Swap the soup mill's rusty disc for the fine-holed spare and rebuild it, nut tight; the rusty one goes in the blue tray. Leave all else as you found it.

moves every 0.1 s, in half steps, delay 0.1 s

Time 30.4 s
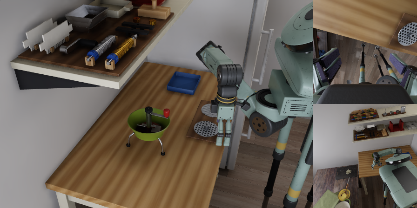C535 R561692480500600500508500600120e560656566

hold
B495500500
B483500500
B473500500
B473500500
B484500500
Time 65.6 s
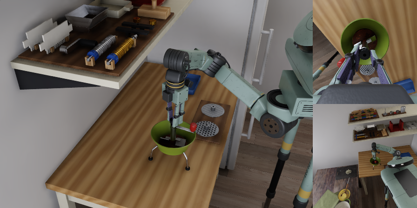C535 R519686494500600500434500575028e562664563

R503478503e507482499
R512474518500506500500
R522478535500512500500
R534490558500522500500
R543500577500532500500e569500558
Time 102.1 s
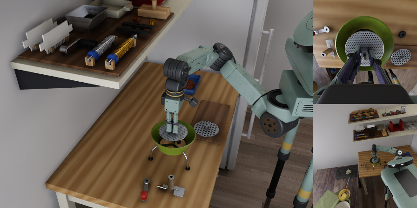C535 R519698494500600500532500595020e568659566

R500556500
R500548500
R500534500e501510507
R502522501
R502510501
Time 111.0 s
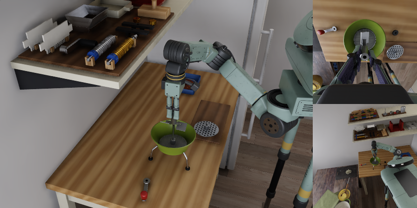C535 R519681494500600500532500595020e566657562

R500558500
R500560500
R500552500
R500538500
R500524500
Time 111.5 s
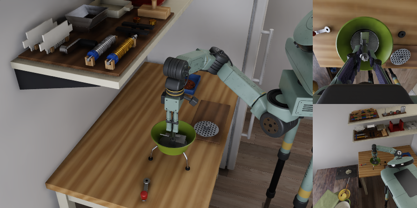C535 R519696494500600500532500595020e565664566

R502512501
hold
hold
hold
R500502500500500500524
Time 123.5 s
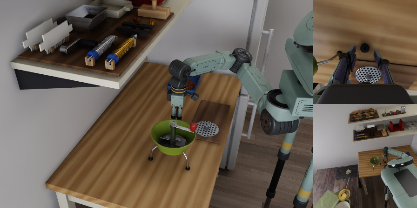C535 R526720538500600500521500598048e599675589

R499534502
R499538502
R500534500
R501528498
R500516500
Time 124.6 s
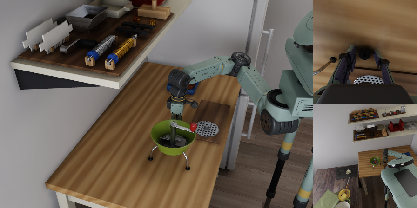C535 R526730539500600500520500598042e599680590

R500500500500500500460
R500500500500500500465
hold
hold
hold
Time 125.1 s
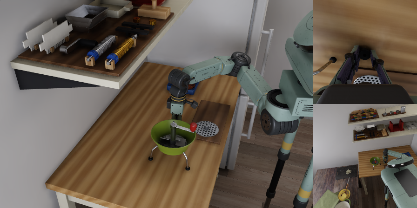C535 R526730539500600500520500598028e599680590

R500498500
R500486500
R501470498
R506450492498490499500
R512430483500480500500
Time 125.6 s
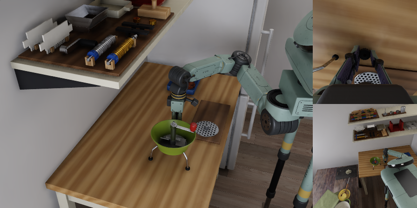C535 R526724538500600500517500598028e599677590

R517418475500472500500
R520416469500466500500
R520416467500464500500
R520416463501462498500
R515420459499462497500e475464478
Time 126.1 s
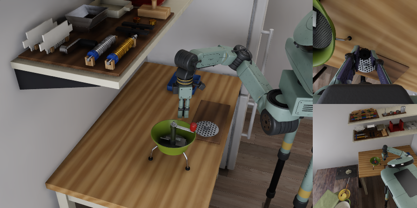C535 R531701529499600500486500599028e596668586

R508424451498464499500e468462473
R495430439500464500500e454462465
R484442430500462500500e440466457
R471458427500464500500
R463472423500464500500
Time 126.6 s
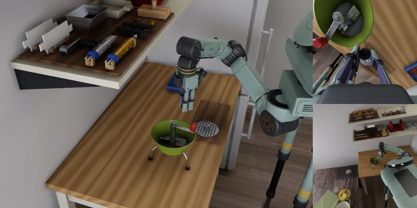C535 R529683512500600500452500588028e582659576

R458482421500464500500
R456492425499468502500
R464504441499482502500
R474514459
R487512479
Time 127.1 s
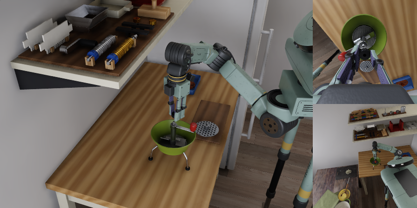C535 R519682495500600500434500575028e566657563

Re501496498
hold
hold
R500508500
R500516500
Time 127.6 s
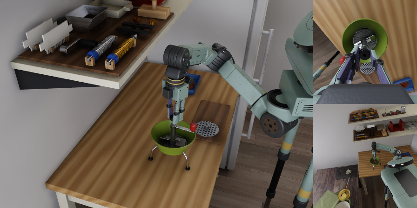C535 R519683494500600500434500575028e566657563

R499516502
R501514503
R502508501
hold
R500500500
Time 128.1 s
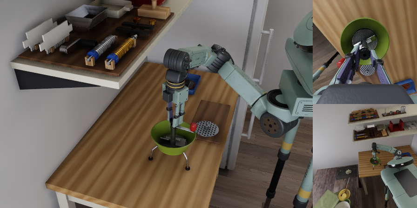C535 R519686494500600500434500575027e566659564

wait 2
R500506500
R500510500500506500500
R500508500500544500500
R500504500500584500500
R500504500500600500500
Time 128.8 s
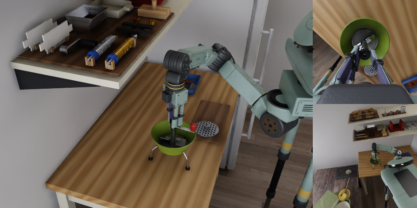C535 R519687494500600500462500592027e568656564

R499504502500604500500e518478499
R499504502500606500500e506496502
R499504502500608500500e504496502
R499504502500604500500e502500501
R499504502500604500500e497508503
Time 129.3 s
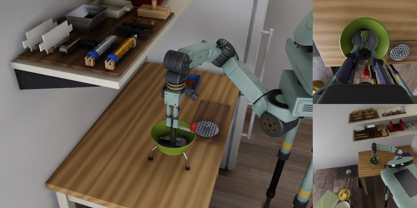C535 R519687494500600500555500583027e571652563

R499504502500608500500e501502503
R499502502500606500500e501502503
R499502502500606500500e504498502
R498502504500604500500e504498502
R498502504500606500500e501502503
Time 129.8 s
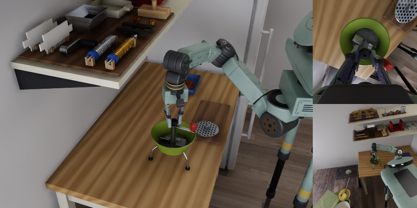C535 R519687494500600500600500499027e571652563

R498502504500604500500e501502503
R498502504500606500500e501502503
R498502504500606500500e501504503
R500502504500604500500e506496502
R500502504500604500500e503500503
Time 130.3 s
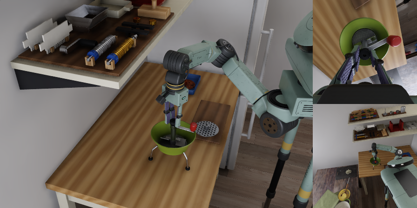C535 R519687494500600500554500416027e571652563

R501502503500606500500e497506503
R501502503500606500500e502500501
R501502503500606500500e501502503
R501502503500606500500e504498502
R501502503500606500500e504498502
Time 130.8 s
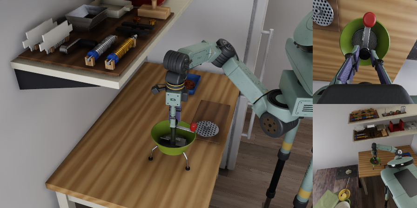C535 R518688494500600500459500409027e571652563

R501502503500606500500e497508503
R501502503500606500500e501502503
R501502503500606500500e504498502
R501502503500606500500
R501502503500600500500e509490499
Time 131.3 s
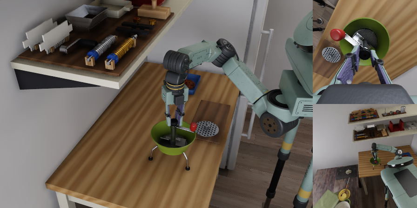C535 R519688494500600500401500484027e572650563

R501502503500572500500e499504502
R502502501500538500511
R502500501
R500498500500492500500
R500498500498452499500
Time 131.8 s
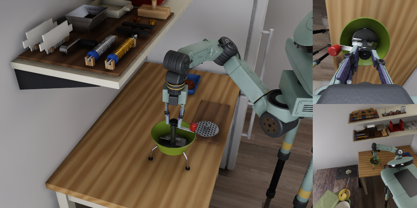C535 R519687494500600500401500517039e572650563

R500500500500416500500
R498500499500400500500e466548503
R501500498500396500500
R500502500500396500500e480528500
R500500500500394500500e489514500
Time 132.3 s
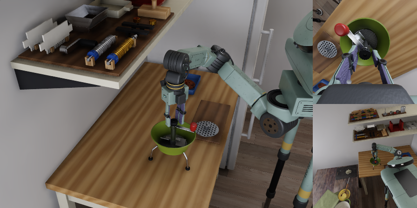C535 R519688494500600499425500433039e565661564

R500500500500394500500e500498500
R500500500500396500500e501498498
R500500500502396501500e502500501
R500500500499396502500e501496498
R500500500500394500500e501502503
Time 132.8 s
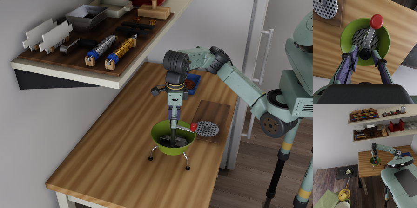C535 R519687494500600500516500401039e565661564

R500500500500396500500e502498501
R498500499500394500500e500500500
R500500500500396500500e502500501
R500500500500398500500e502498501
R500500500500396500500e499502502
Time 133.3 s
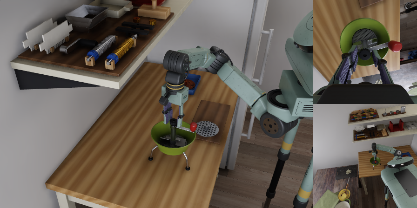C535 R519687494500600500591500459039e565661564

R500500500500396500500e502498501
R500500500500394500500e502500501
R500500500500394500500e502500501
R500500500500396500500e502498501
R500500500500396500500e499502502
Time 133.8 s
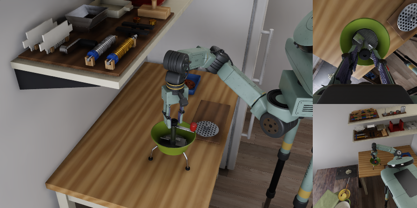C535 R519687494500600500584500554039e565660564

R500500500500396500500e502498501
R500500500500396500500e500500500
R500500500500402500461e502498501
R500500500500436500500
R500500500500476500500
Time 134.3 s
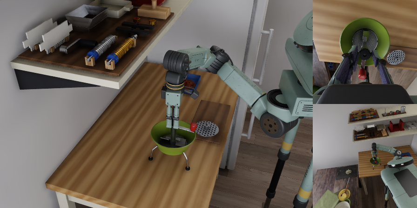C535 R519687494500600500514500599032e565660564

hold
hold
R500502500500516500500
R500504500500534500500
R500504500500562500500e523470501
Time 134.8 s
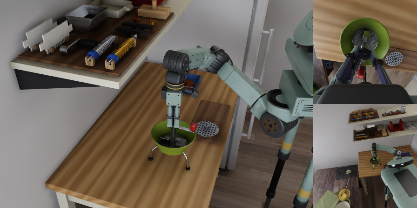C535 R519687494500600500524500597028e566659564

R500504500500588500500
R500504500500598500500
R500504500500602500500e513482499
R500504500500600500500e499502502
R500504500500600500500e500498500
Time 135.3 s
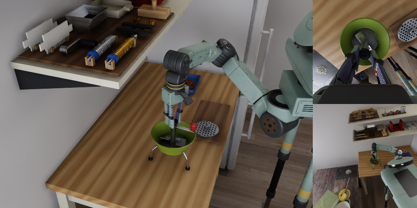C535 R519687494500600500591500542028e571653563

R500504500500602500500e499502502
R499504502500602500500e500500500
R499504502500602500500e500500500
R499504502500600500500e499502502
R499504502500600500500e497504501
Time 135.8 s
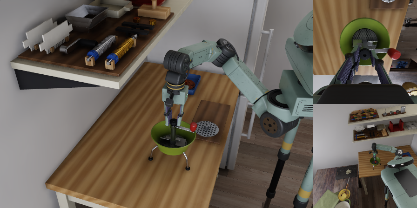C535 R519688494500600500587500450028e571652563

R499504502500600500500e497506501
R499504502500600500500e497506501
R499504502500600500500e502498501
R499504502498600499500e499502502
R499504502498602499500e502500501
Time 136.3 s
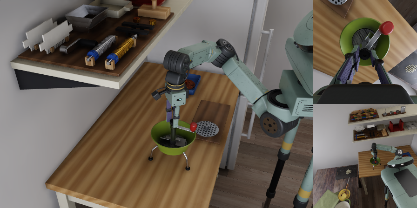C535 R519688494500600500510500401028e570653563

R499504502500602500500e502500501
R499502502500602500500e499504502
R501502503498602499500e503500503
R501502503498602499500e501504503
R501502503500600500500e501502503
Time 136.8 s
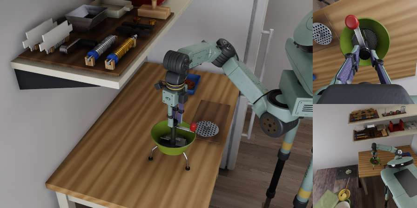C535 R519688494500600500424500435028e571652563

R502502501500600500500e501500503
R502502501500600500500
R502502501500598500500e508492501
R501502503500568500500
R499502502500538500511e501502503
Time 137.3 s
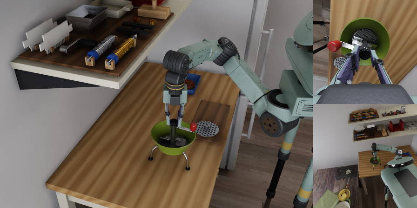C535 R519688494500600500401500513028e572650563

hold
R500500500500494500500
R500498500500454500500
R501500498500416500500
R500500500500400500500
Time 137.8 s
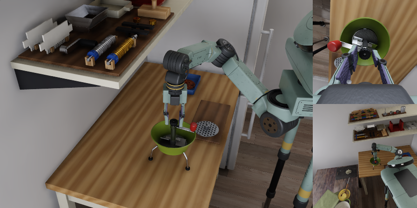C535 R519688494500600500401500487039e569654564

R500500500500394500500
R500500500500396500500e485526500
R500502500500396500500e492512499
R500500500500394500500e498502499
R500500500500394500500e502496501
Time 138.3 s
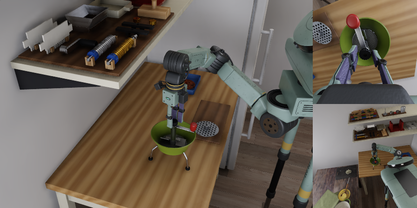C535 R519688494500600500457500410039e565660564

R500500500500396500500e497504501
R500500500500396500500e497506501
R500502500500396500500e497506501
R500500500500396500500e502498501
R500500500500396500500e500500500
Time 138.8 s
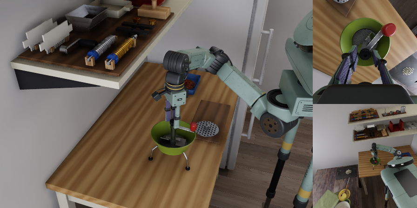C535 R519688494500600500553500415039e565661564

R500500500500396500500e502500501
R500500500500394500500e504496502
R500498500500398500500e500502500
R500500500500398500500e502498501
R500500500500398500500e502500501
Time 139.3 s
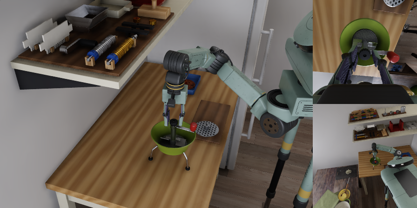C535 R519688494500600500600500497039e565661564

R500500500500396500500e502498501
R500500500500394500500e502498501
R500500500500394500500e499502502
R500500500500396500500e502500501
R500500500500394500500e500502500
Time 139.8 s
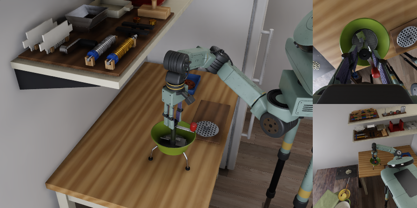C535 R519688494500600500558500582039e565661564

R500500500500402500461e502496501
R500500500500436500500
R500500500500474500500
hold
hold
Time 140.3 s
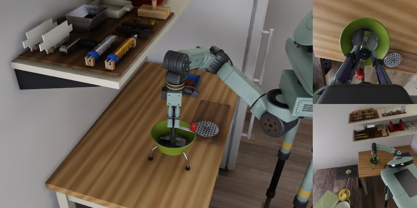C535 R519688494500600500511500599028e565661564

R500502500500516500500
R500504500500536500500
R500504500500564500500e523470501
R500504500500588500500
R500504500500598500500
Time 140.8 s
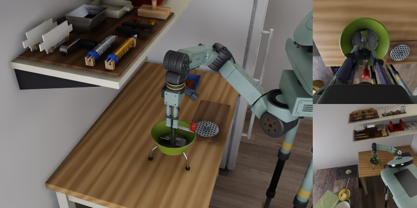C535 R519688494500600500554500584028e569655564

R500504500500602500500e513482499
R500504500500600500500e499502502
R500504500500602500500e500500500
R500504500500602500500e499502502
R499504502500602500500e502500501
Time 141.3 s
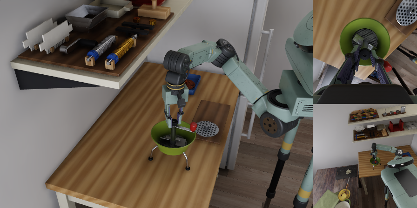C535 R519688494500600500600500505028e570653563

R499504502500600500500e502500501
R499504502500604500500e499502502
R499504502500604500500e502498501
R499504502500602500500e499502502
R499504502500600500500e502500501
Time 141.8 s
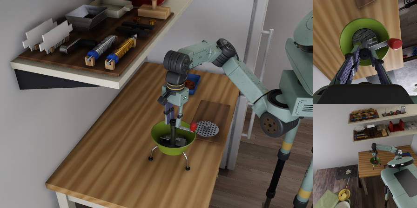C535 R519688494500600500562500421028e571652563

R499504502500600500500e502500501
R499504502500602500500e495510502
R499504502498602499500e498506504
R499504502498602499500e501502503
R499504502500600500500e499504502
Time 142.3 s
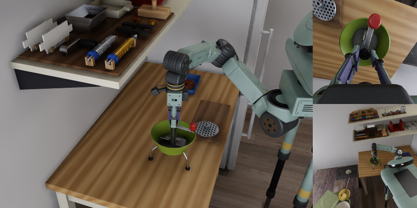C535 R519688494500600500472500404028e570652563

R501504503500600500500e504498502
R501504503500600500500e501502503
R501504503500604500500e501502503
R501502503498600499500e501502503
R502502501500600500500
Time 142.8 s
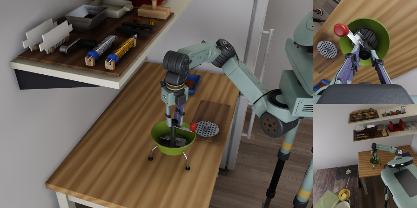C535 R519688494500600500406500467028e570652563

R502502501500596500500e515482500
R502502501500570500500e499504502
R500502500500538500511
R502502501500514500500
R502500501500494500500
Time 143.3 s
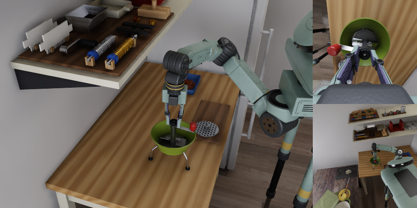C535 R519688494500600500402500519032e572650563

R500500500500454500500
R498500499500416500500e472542505
R498500499500398500500
R500500500500396500500
R500500500500396500500e487520501
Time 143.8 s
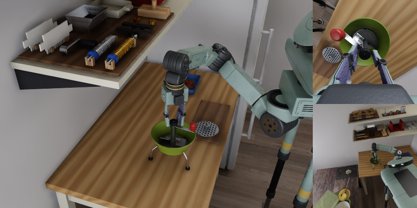C535 R519688494500600500414500449039e566660564

R500500500500396500500e494508499
R500500500500396500500e501502503
R500502500500398500500e502498501
R500500500500396500500e500500500
R500500500500394500500e502498501
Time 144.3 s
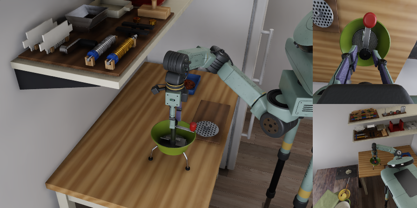C535 R519688494500600500495500400039e565661564

R500500500499394502500e500500500
R500500500499394502500e502500501
R500500500500398500500e496506500
R500500500500398500500e496504498
R500500500500396500500e500500500
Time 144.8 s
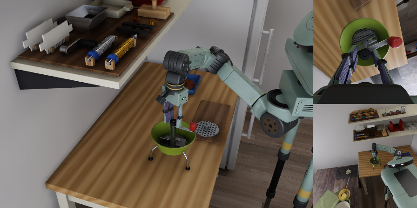C535 R519688494500600499581500442039e565661564

R500500500500396500500e498502499
R500500500500396500500e502496501
R500500500500396500500e502498501
R500500500500398500500e500500500
R500500500500396500500e502498501
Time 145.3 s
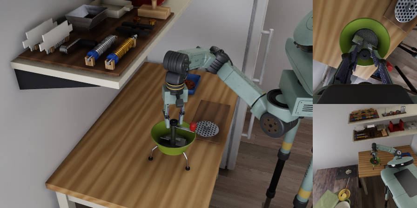C535 R519688494500600500594500535039e565661564

R500500500499394502500e500502500
R500500500499396502500e502498501
R500500500500394500500e500500500
R500500500502402501461e503494499
R500500500500438500500
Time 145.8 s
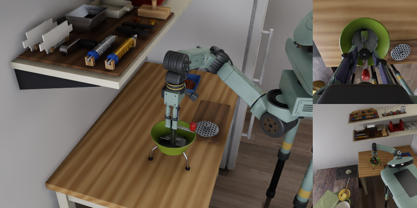C535 R519688494500600500523500597039e565661564

R500500500500476500500
hold
hold
R500500500500500500500
hold
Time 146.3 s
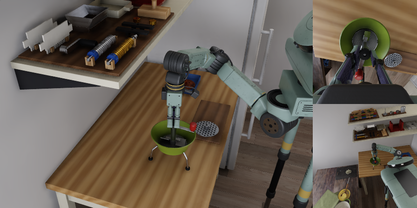C535 R519688494500600500512500599028e565661564

hold
R500504500500516500500
R500508500500536500500
R500508500500566500500e521472502
R500510500500592500500e530458500
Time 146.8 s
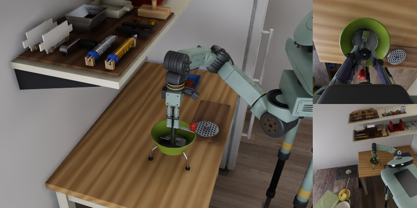C535 R519688494500600500539501592028e567658564

R500508500500606500500e529462499
R500508500500608500500e513484499
R500508500501608498500e499504502
R500508500500608500500e499502502
R499508502500608500500e503500503
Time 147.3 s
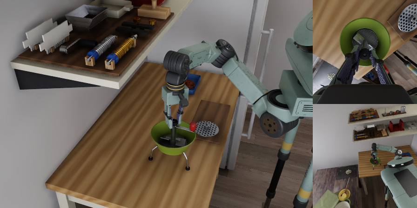C535 R519688494499600500598501518028e570653564

R499508502499610497500e501502503
R499508502500608500500e501502503
R500508500500608500500e499504502
R499508502499608497500e497506501
R499508502498606499500e504498502
